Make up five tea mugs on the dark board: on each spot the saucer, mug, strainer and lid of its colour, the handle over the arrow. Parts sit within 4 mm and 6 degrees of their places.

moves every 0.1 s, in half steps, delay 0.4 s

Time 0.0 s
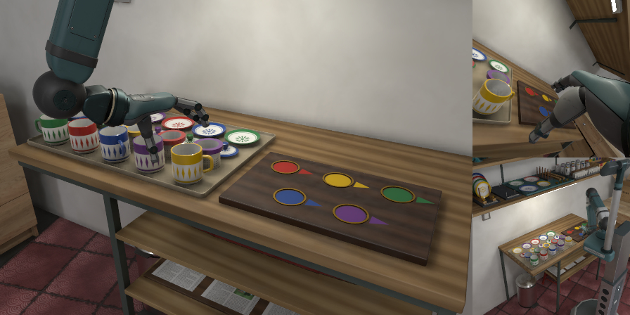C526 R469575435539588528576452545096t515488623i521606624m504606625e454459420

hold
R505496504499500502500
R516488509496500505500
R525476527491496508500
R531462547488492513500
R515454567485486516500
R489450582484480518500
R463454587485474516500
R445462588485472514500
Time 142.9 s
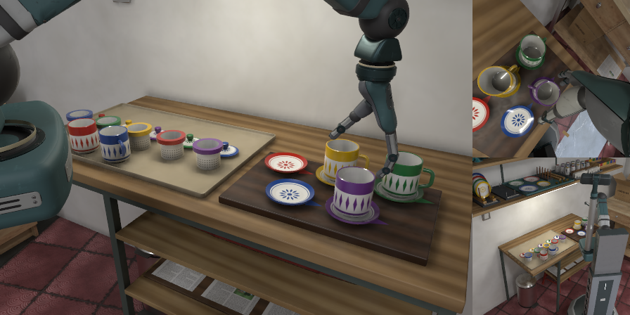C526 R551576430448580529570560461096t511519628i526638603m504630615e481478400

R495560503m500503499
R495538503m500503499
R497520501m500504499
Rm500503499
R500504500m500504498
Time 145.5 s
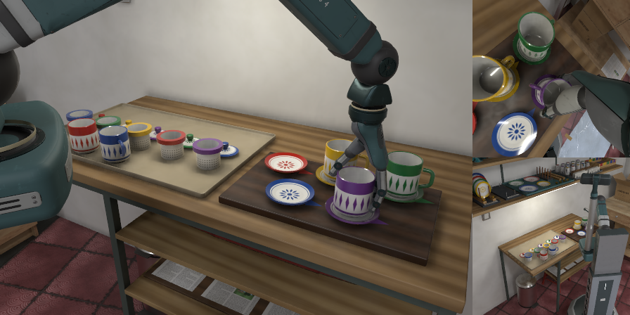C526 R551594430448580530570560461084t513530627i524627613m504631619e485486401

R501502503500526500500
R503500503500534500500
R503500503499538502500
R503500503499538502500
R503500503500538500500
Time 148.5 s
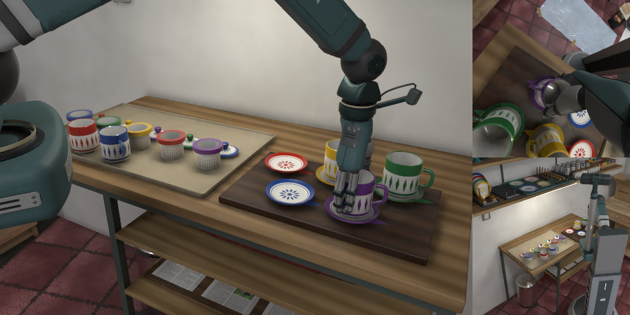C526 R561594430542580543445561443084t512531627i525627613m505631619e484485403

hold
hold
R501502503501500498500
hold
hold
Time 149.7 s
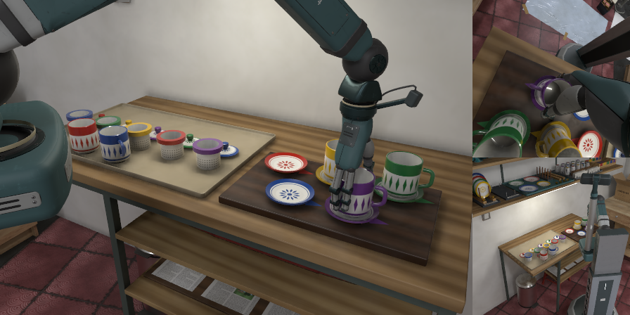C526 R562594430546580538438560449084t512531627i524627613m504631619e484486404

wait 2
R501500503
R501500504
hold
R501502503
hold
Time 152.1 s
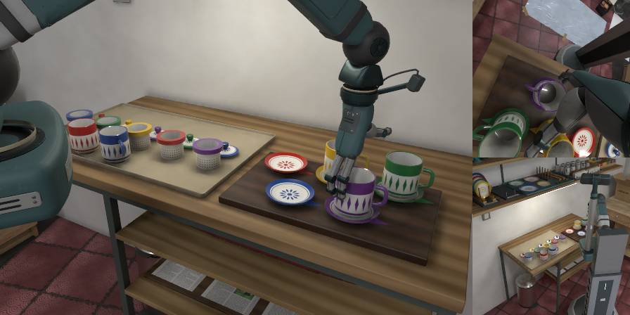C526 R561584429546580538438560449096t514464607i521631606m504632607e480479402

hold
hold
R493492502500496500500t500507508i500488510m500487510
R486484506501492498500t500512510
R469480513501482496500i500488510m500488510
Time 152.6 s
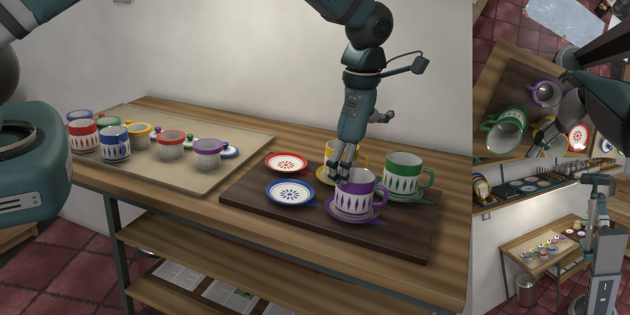C526 R561580429546580538438560449096t515464606i521630607m504631608e479478402

R456482522501474496500t500509506i500487508m500488508
R444488526502466494500t500506504i500487508m500488508
R439492529502462494500i500487507m500487506
R436494530502462494500t500503502i500487504m500488503
R436494530502462492500t500504502i500494502m500490501
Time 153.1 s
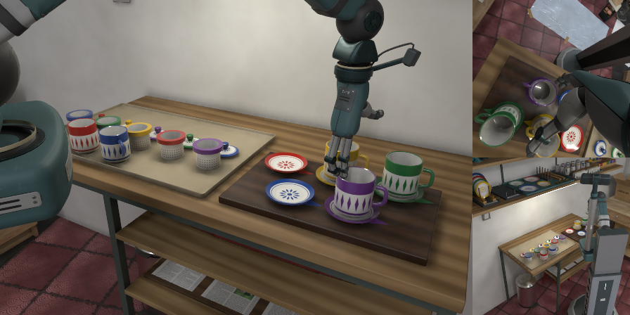C526 R555576432543579544446561443096t515475616i521616618m505617619e474472402

R439496529500460492500t500507504i500497501
R439498529500460494500t500508504i500498500
R438498531500462494500t500512504
R440498532500462494500t500504501i500497500m500498500
R441500530500462494500t500510502i500493501m500495500
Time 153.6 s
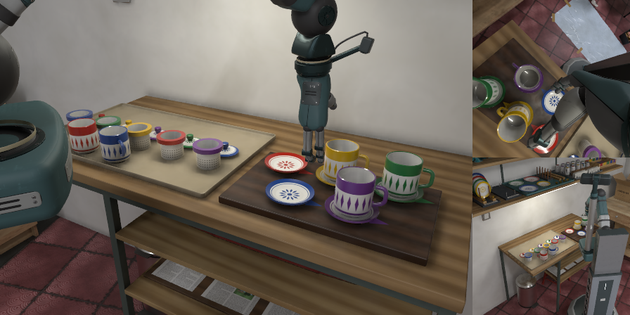C526 R538575440530576558473565429096t515483620i521602625m505600625e464462403

R441500530500460492500t500504500i500501500m499500500
R442500530500460492500i500501500
R440500532500462492500
R442502532500462494500m500501500
R442502530498462493500
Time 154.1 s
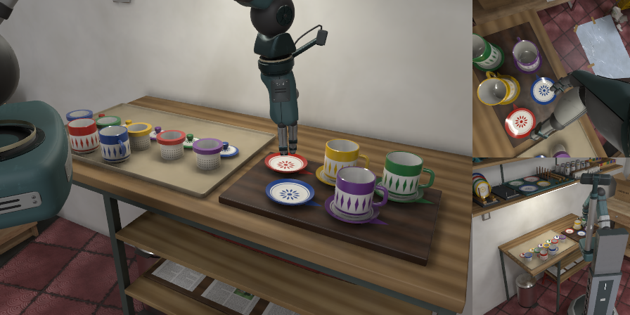C526 R522574448513574566504566425086t515495624i521595626m504596625e455456403

R444502531499462491500
R442502530500462492500
R444500531499462491500
R444502531499462491500
R444502531499460491500
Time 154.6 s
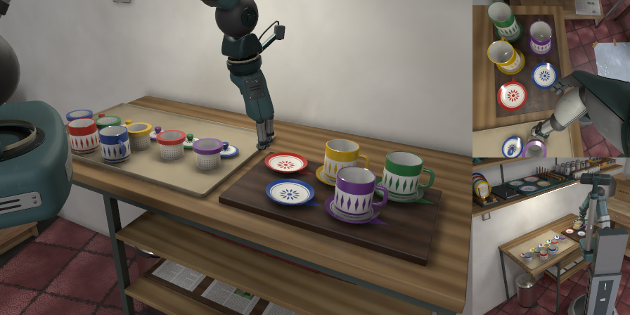C526 R506575456495574567534564432088t515496624i521598626m504598625e447453404

R444502531499460491500
R444502531500462492500
R444504531500462492500
R444504533500462492500
R444504533500462492500
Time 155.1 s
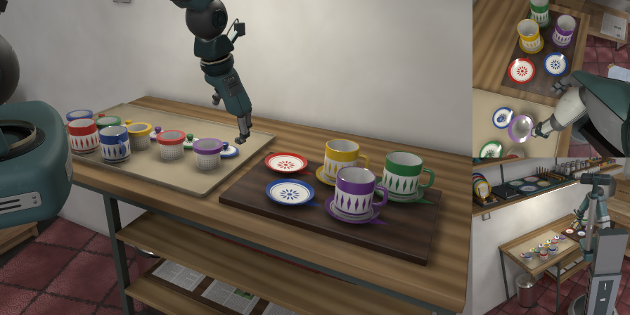C526 R491575464478576561561560449088t515496624i521598626m504598625e441451406

R444502531501462490500
R444502531501462490500
R444504531499462489500
R444504531499462491500
R444504531501462490500
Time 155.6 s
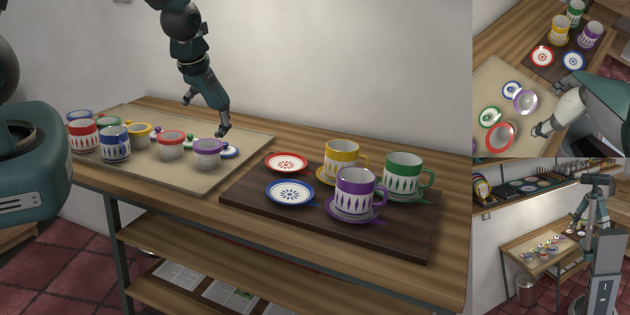C526 R476577471465578551580553473088t515496624i521598626m504598625e437450408

R444504531501462490500
R444504531501462490500
R444504531501462490500
R444506531501462490500
R442506530501462490500
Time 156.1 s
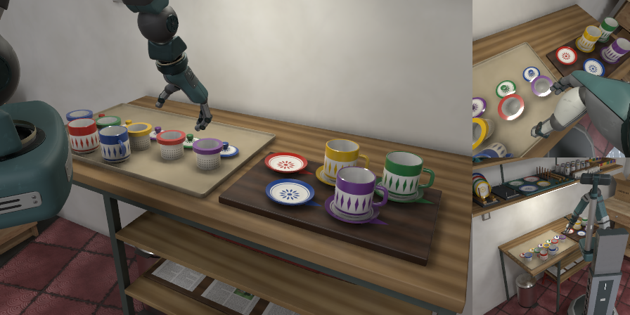C526 R462578478457582537589545504088t515496624i521598626m504598625e433450411

R442504530502462488500
R442504530504462489500
R442506530504464489500
R441506530501464490500
R441506530502464488500
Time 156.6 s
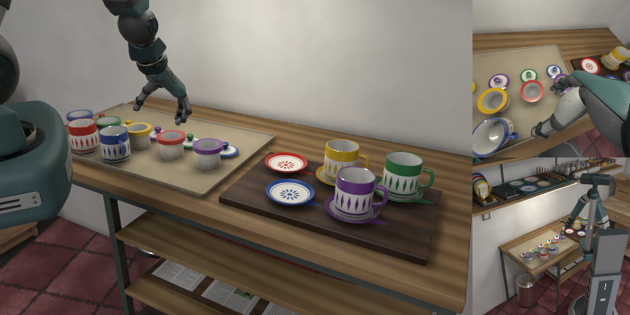C526 R448579485455587522586536535088t515496624i521598626m504598625e429451415

R441506528504462489500
R441506528504462489500
R441506530504464489500
R441506530504464489500
R439508529504462487500
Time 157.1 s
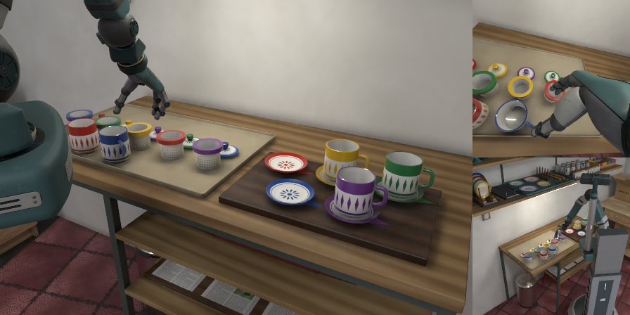C526 R433581492460591509573526563088t515496624i521598626m504598625e424453420

R439508527506462487500
R439508527506464487500
R439508529506464487500
R437508528506464487500
R437510527506464487500
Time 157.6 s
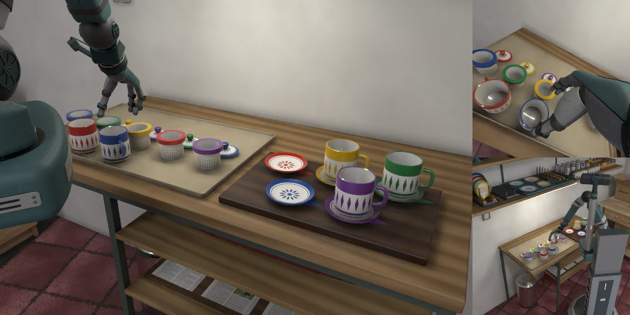C526 R417584500471596499547515587088t515496624i521598626m504598625e419455425

R437510527507464485500
R437510527509464486500
R438510525508466488500
R445510523505472489500
R457510518505478491500
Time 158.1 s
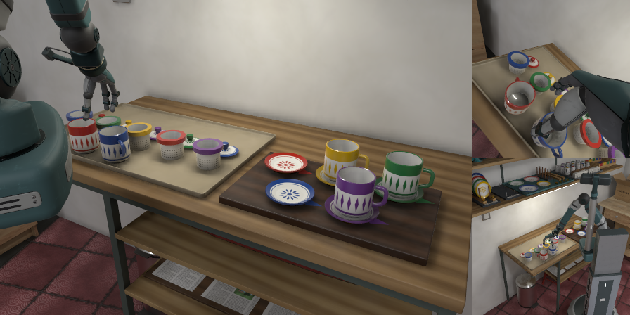C526 R404586506483598497520507598088t515496624i521598626m504598625e412459431

R474508511504486495500
R486502506503492497500
hold
hold
hold
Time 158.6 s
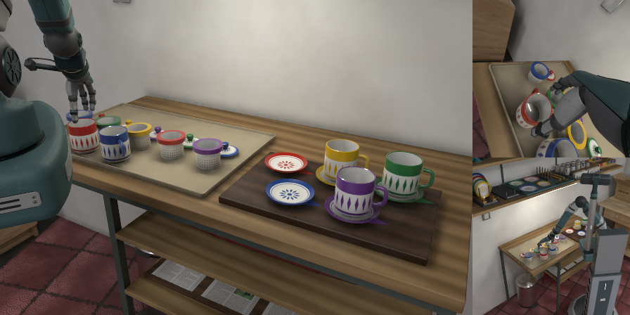C526 R392589512493600499497501600088t515496624i521598626m504598625e407463435

R498500499
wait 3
R500514500
R498528499
R498540499
R500544500
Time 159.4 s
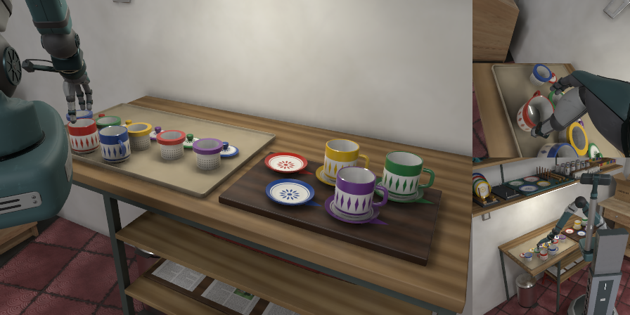C526 R391589512493600499495500600088t515496624i521598626m504598625e406463435

R501538498
R500522500
R500508500
hold
hold
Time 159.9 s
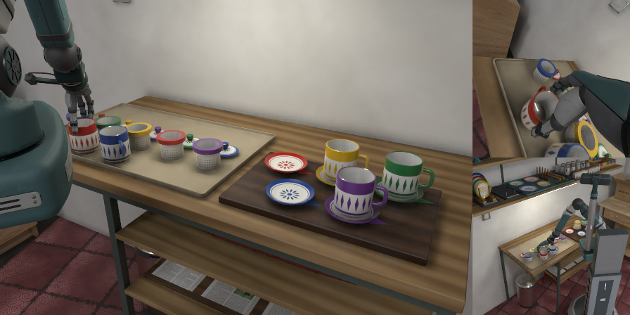C526 R391598512493600499495501600088t515496624i521598626m504598625e405469441

hold
R500500500t500507500i500497499m500495500
hold
Rt500507500i500497499m500495500
Rt500506500i500495500m500495500
Rt500506500i500493500m500495500
Rt500501500i500493500m500495500
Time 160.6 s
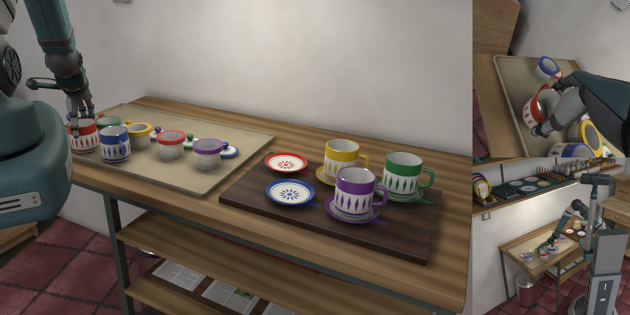C526 R391599512493600499495500600078t515502624i521595625m504594625e405470442

Ri500494500m500495500
Rt500505500i500497500m500499500
Rt500515500i500493501m500498500
Rt501524499i500489500m500496500
Rt501525498i500486500m500494499
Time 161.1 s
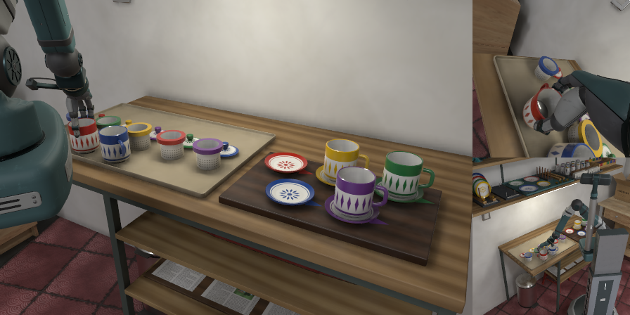C526 R391599512493600499495500600070t515504624i521588625m504589625e405470442

Ri499484499m500492499
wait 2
R500486500
R500468500
R503442499
R508422496
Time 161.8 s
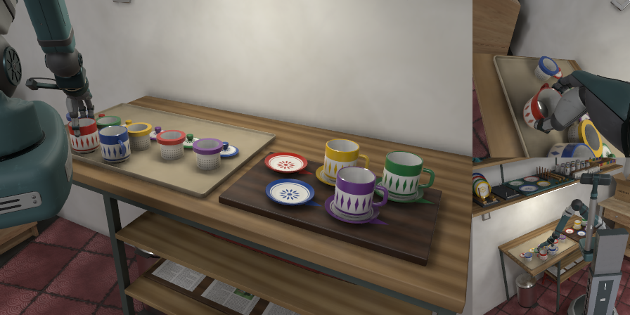C526 R391599512493600499495500600067t515507624i521588625m504589625e405470442

R525408493500504500500
R547406490500510500500
R572420483500516500500
R589440475500520500500
R602458475500522500500
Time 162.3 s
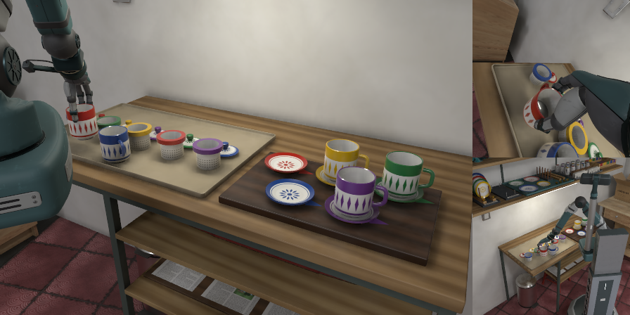C526 R393584511494600500497500600067t515507624i521588625m504589625e407460432

R608470475500524500500
R613480472498524499500
R615488473498526499500
R616494471500526500500
R618498472501526498500
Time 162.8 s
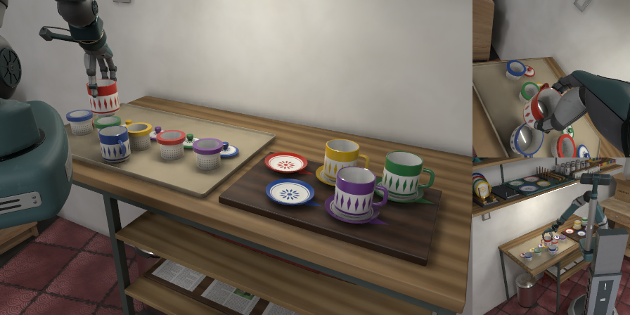C526 R416569506493600501515500599067t515507624i521588625m504589625e416451418

R618502472501526498500
R618504472501526498500
R618508472500526500500
R618512470500526500500
R618516470500526500500
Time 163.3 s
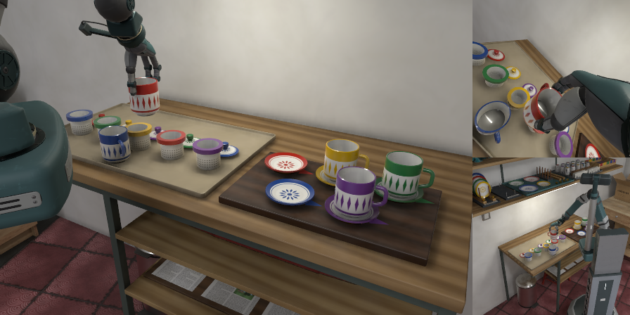C526 R444568499493600503537500593067t515507624i521588625m504589625e424450413

R616516469501524498500
R616520469501524498500
R616522471500524500500
R614524470498522499500
R612526470499520497500
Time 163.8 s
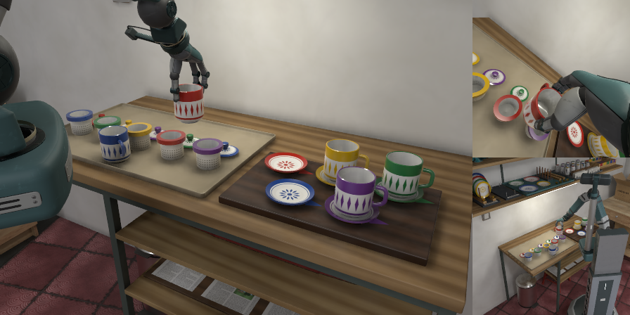C526 R473571492494600504558500582067t515507624i521588625m504589625e434452414

R612530470501520498500
R612532470501520498500
R608536471500520500500
R603538471501518498500
R587536475501514498500
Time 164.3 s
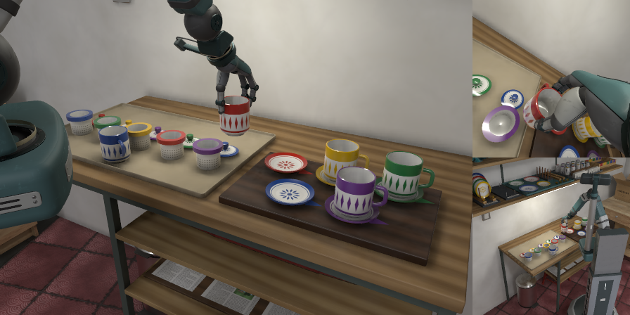C526 R502577486495600505573500569067t515507624i521588625m504589625e447459417

R569532480501510498500
R542522488501506498500
R521510494
R508504496
R505502497
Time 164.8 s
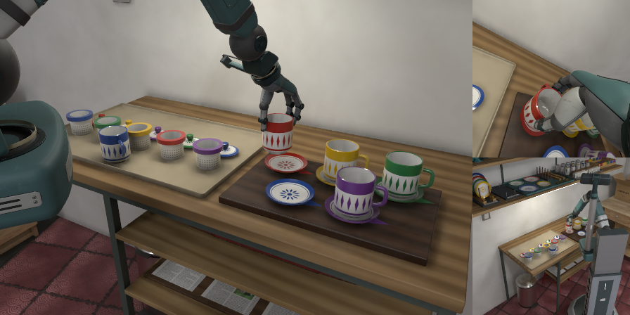C526 R525586480496600505582501557067t515507624i521588625m504589625e461469419

R503500497500502500500
hold
R498498499500500500500
hold
R500498500
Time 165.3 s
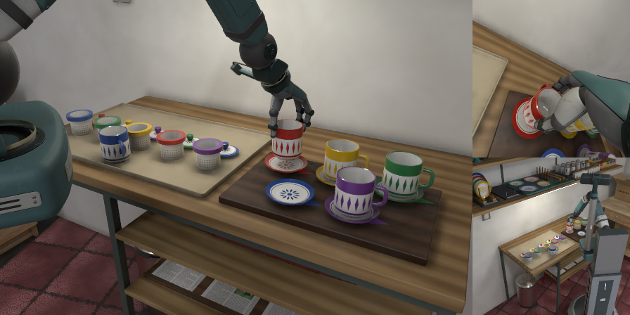C526 R528588479496600505583500556067t515507624i521588625m504589625e463470420

hold
R501502498
R498510499
R496518499
R496524499
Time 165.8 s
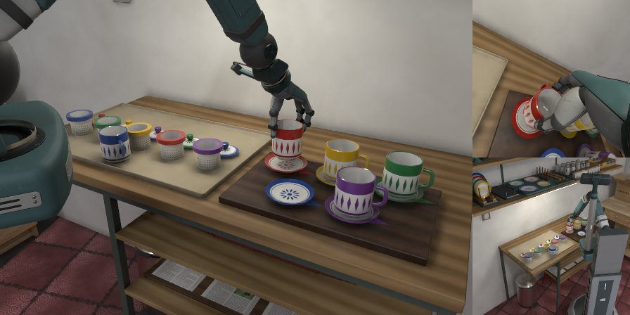C526 R528588479496600505583500556067t515507624i521588625m504589625e463470420

R497522497
R498514499
R500506500
R500502500
hold
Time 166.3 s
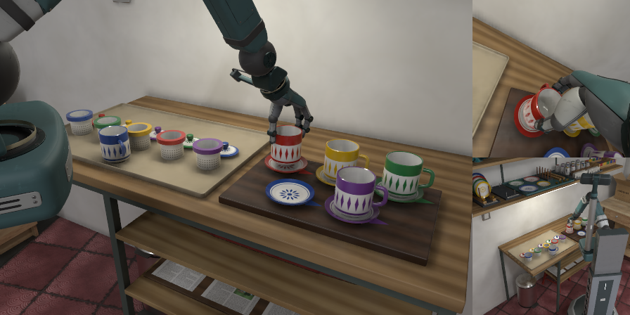C526 R528593479496600505583500556067t515507624i521588625m504589625e465473421

hold
Rt501511500i500492500m501496500
Rt500499500i500499500m500499500
Rt500498500i500502500m500502500
Rt500496500i500504500m500504500
Rt500490500i500511500m500511500
Rt500479497i500519497m500522497
Rt500475492i500528489m500528490
Rt501473487i500529483m500530483
